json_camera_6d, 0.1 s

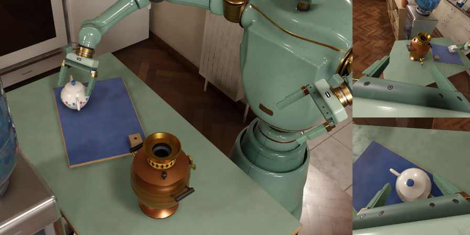R -371 -109 1603, -31 94 15, -90 -34 28, 110. L 287 10 1100, -84 49 24, -22 -71 67, 110. Base. Camera 1147, 6 -71 -70
{"right": {"position": [-0.371, -0.109, 1.603], "rotation": [-0.309, 0.046, -0.950, -0.899, -0.339, 0.276], "gripper": 0.110}, "left": {"position": [0.287, 0.010, 1.100], "rotation": [-0.501, -0.510, -0.699, -0.218, -0.707, 0.672], "gripper": 0.110}, "base": [0.000, 0.000, 0.000]}

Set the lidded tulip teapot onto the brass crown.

{"right": {"position": [-0.372, -0.092, 1.620], "rotation": [-0.308, 0.041, -0.950, -0.898, -0.342, 0.276], "gripper": 0.110}, "left": {"position": [0.287, 0.010, 1.100], "rotation": [-0.501, -0.510, -0.699, -0.218, -0.707, 0.673], "gripper": 0.110}, "base": [0.000, 0.000, 0.000]}
